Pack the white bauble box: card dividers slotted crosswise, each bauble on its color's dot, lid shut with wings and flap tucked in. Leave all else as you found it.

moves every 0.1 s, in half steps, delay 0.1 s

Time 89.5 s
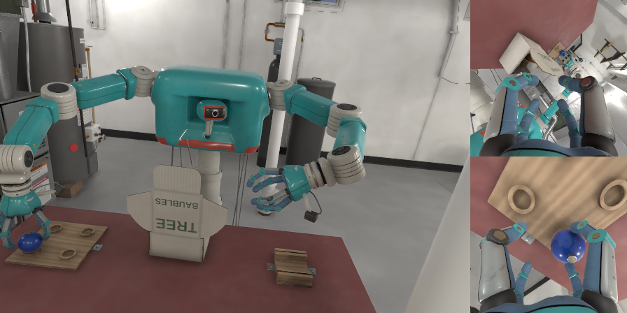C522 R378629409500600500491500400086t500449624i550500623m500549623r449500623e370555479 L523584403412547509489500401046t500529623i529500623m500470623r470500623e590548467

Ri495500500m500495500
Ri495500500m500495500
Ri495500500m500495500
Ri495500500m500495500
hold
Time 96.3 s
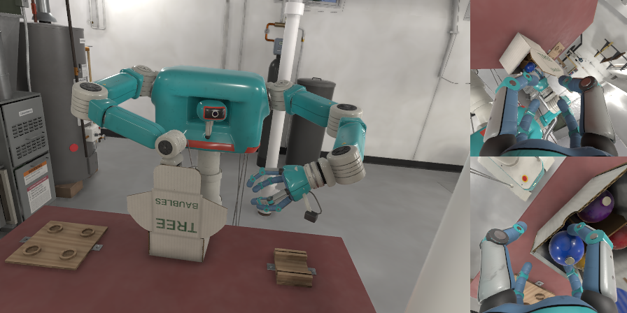C522 R466622441500600499491499400081t500449624i546500623m500544624r449500623e399550465 L523584403412547509489500401046t500529623i529500623m500470623r470500623e590549467

hold
R500500503
R499504504
R497508506503500500500
R497508506
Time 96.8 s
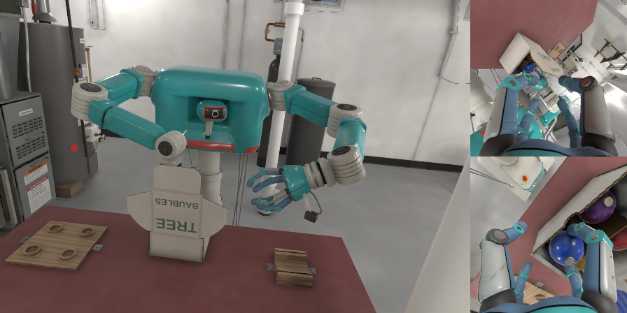C522 R465623441500600499491499400081t500449624i546500623m500544624r449500623e399551465 L523584403412547509489500401046t500529623i529500623m500470623r470500623e590549467

R499508504500500500500
R500508503
R500508503
R500508503
R500508503
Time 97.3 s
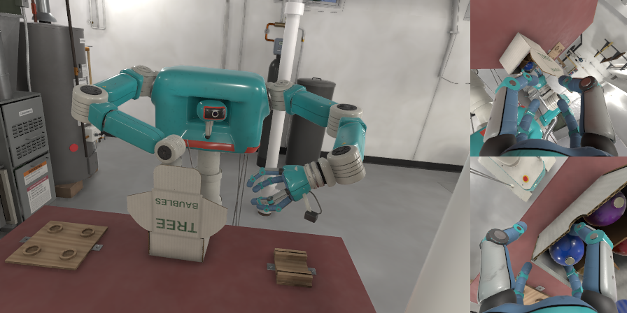C522 R465626442500600500491500400081t500449624i546500623m500544624r449500623e399552466 L523584403412547509489500401046t500529623i529500623m500470623r470500623e590549467

R500508503
R500510503
R500510503
R499508501
R499508501
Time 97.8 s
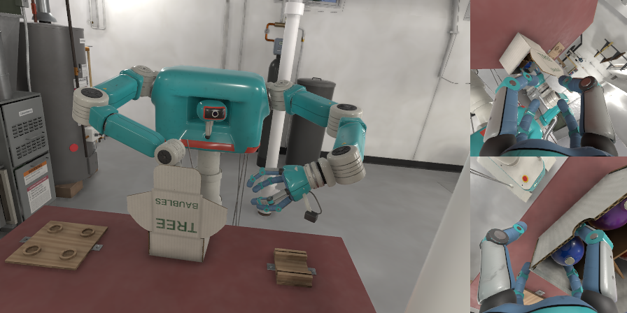C522 R465629442500600500491500400081t500449624i546500623m500544624r449500623e399554466 L523584403412547509489500401046t500529623i529500623m500470623r470500623e590549467

R500508503
R500504503
R500500500
hold
hold
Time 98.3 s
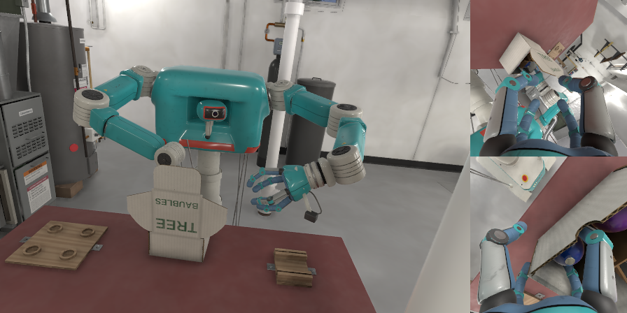C522 R465631442500600500491500400081t500449624i546500623m500544624r449500623e400556466 L523584403412547509489500401046t500529623i529500623m500470623r470500623e590549467

Ri501500500m500501500
Ri505500500m500505500
hold
Ri505500500m500505500
Ri501500500m500503500
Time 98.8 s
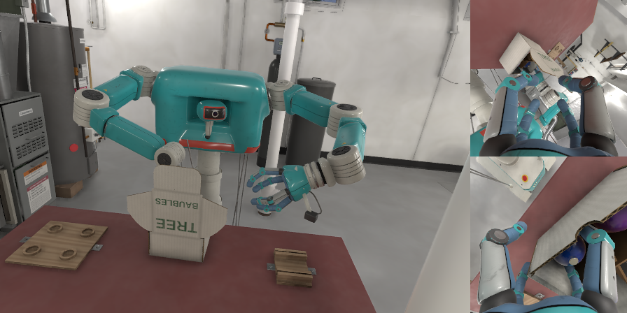C522 R465631442500600500491500400085t500449624i549500623m500548624r449500623e400556466 L523584403412547509489500401046t500529623i529500623m500470623r470500623e590549467

Ri499500500m500501500
hold
hold
hold
hold
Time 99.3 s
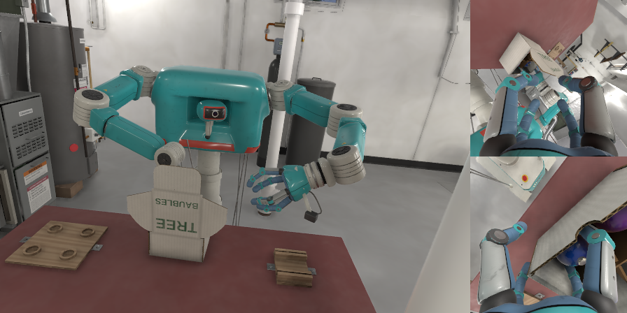C522 R465631442500600500491500400087t500449624i549500623m500549624r449500623e400556466 L523584403412547509489500401046t500529623i529500623m500470623r470500623e590549467

hold
hold
hold
hold
hold
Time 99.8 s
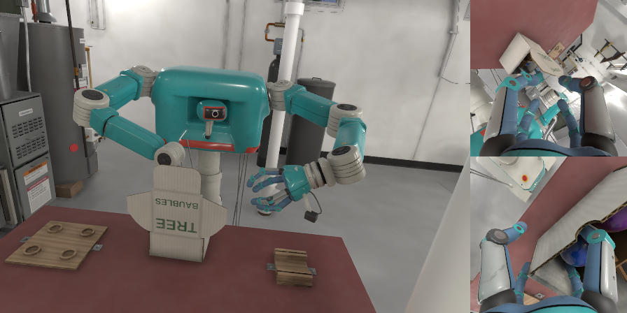C522 R465631442500600500491500400087t500449624i549500623m500549624r449500623e400556466 L523584403412547509489500401046t500529623i529500623m500470623r470500623e590549467

R500480503
R500462503
R500450500
R501444501
R501440501m500500499
